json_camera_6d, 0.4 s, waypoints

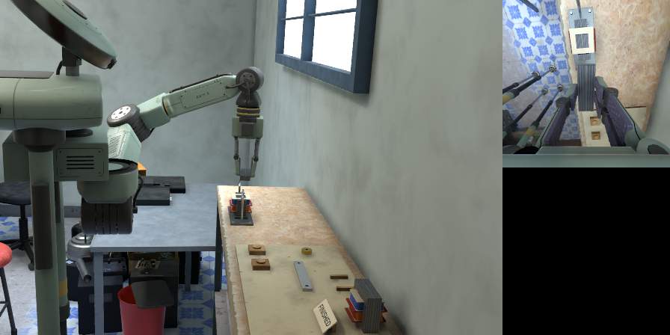R -16 4 1567, -5 97 22, 100 5 1, 28. Base. Camera 531, 5 -97 -23
{"arm": {"position": [-0.016, 0.004, 1.567], "rotation": [0.001, -0.222, 0.975, 0.999, 0.051, 0.011], "gripper": 0.028}, "base": [0.000, 0.000, 0.000]}

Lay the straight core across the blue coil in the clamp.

{"arm": {"position": [-0.026, 0.016, 1.641], "rotation": [-0.003, -0.231, 0.973, 0.999, 0.049, 0.015], "gripper": 0.019}, "base": [-0.001, 0.000, 0.000]}
